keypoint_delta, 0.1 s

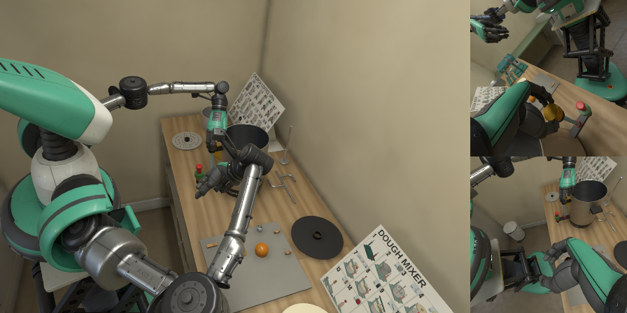R -56 622 597, -67 71 -22, 10 38 92, 29, tips 15 25 124, 24 69 125, 6 69 125, -10 40 66, -21 39 60. L -45 771 1003, 0 100 -6, 11 6 99, 35, tips 16 -20 124, 25 -69 126, 7 -69 126, -10 -43 56, -22 -41 51. Base. Camera 1034, 4 64 77, 100 -6 0

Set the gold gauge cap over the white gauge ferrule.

R499500500500498497501501505t500499500i500500500m500500500r500500500 L490501511486504480547491481t500503500i500496500m500496500r500501502l501501500 B500500500
